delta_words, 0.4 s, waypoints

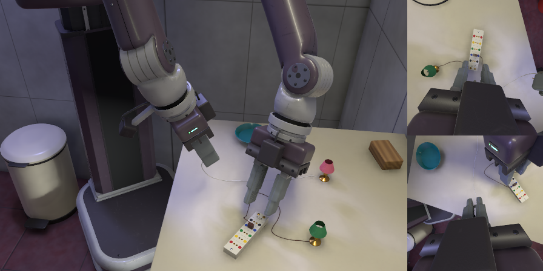R 10 460 544, 39 91 14, 37 -2 -93, 9. L 102 503 473, -27 91 -33, -77 0 63, 31. Camera 551, 0 61 79, 100 -1 0

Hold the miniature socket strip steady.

R down 8 near 1 tipaway 0 close 9 L right 0
